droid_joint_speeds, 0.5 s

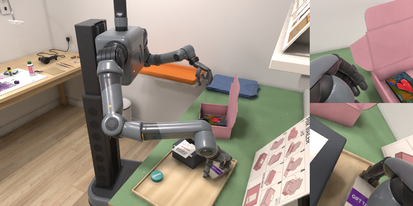R joints 11 43 -4 90 68 -69 -42, 563 -362 21, 1 1 -100, 70 72 1, 96, tips 16 -13 122, 29 102 125, 6 107 124, -13 41 66. L joints -7 45 -11 140 35 -65 47, 480 185 171, 9 -42 -91, -100 1 -10, 26, tips 17 -25 124, 25 -68 125, 6 -68 125, -13 -40 67. Torso joints 677. Base. Camera 461 -1123 741, -18 86 -49, 98 21 1

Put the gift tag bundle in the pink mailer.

[0.01, 0.00, 0.00, -0.01, 0.00, 0.00, 0.00, 0.07, 0.000, 0.009, 0.003, 0.000, -0.013, 0.003, 0.000, -0.011, 0.001, 0.000, 0.000, 0.000, 0.00, 0.00, 0.00, 0.01, 0.00, 0.00, 0.00, 0.73, 0.000, 0.000, 0.000, 0.000, 0.000, 0.000, 0.000, 0.000, 0.000, 0.000, 0.000, 0.000, 0.000, 0.000, 0.000, 0.000]
